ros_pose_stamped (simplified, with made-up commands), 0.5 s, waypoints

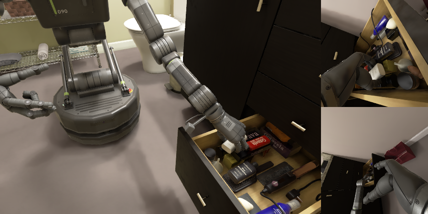R 604 -95 669, -1 100 -1, 90 0 -43, 96, tips 15 -12 123, 23 106 124, 6 106 125, -10 40 66, -21 39 60. L 735 432 364, -9 38 -92, -93 -36 -6, 37, tips 15 -19 124, 23 -71 125, 6 -73 125, -10 -40 66, -21 -39 59. Camera 1069 29 920, -73 27 -63, 36 93 -1
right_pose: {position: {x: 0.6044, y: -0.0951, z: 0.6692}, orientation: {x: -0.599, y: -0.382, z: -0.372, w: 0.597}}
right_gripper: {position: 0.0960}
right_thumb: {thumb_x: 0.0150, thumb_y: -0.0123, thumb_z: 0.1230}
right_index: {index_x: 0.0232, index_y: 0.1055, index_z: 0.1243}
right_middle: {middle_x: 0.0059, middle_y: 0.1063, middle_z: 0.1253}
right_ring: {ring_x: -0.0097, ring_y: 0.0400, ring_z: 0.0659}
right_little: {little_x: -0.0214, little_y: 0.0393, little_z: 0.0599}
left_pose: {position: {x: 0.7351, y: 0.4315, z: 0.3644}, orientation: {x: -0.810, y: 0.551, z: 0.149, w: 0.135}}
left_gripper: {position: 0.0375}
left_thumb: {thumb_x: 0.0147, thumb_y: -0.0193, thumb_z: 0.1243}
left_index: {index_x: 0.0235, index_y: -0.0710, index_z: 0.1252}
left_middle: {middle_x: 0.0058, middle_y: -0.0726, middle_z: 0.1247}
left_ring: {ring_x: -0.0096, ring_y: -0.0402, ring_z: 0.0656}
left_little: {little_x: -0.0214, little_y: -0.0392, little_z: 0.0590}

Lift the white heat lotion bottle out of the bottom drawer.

right_pose: {position: {x: 0.6043, y: -0.0949, z: 0.6698}, orientation: {x: -0.601, y: -0.381, z: -0.371, w: 0.596}}
right_gripper: {position: 0.0733}
right_thumb: {thumb_x: 0.0152, thumb_y: 0.0030, thumb_z: 0.1240}
right_index: {index_x: 0.0241, index_y: 0.0870, index_z: 0.1254}
right_middle: {middle_x: 0.0058, middle_y: 0.0909, middle_z: 0.1253}
right_ring: {ring_x: -0.0098, ring_y: 0.0400, ring_z: 0.0658}
right_little: {little_x: -0.0207, little_y: 0.0387, little_z: 0.0593}
left_pose: {position: {x: 0.7340, y: 0.4321, z: 0.3843}, orientation: {x: -0.809, y: 0.552, z: 0.151, w: 0.133}}
left_gripper: {position: 0.0215}
left_thumb: {thumb_x: 0.0170, thumb_y: -0.0400, thumb_z: 0.1200}
left_index: {index_x: 0.0225, index_y: -0.0610, index_z: 0.1232}
left_middle: {middle_x: 0.0060, middle_y: -0.0636, middle_z: 0.1227}
left_ring: {ring_x: -0.0095, ring_y: -0.0402, ring_z: 0.0613}
left_little: {little_x: -0.0208, little_y: -0.0393, little_z: 0.0545}
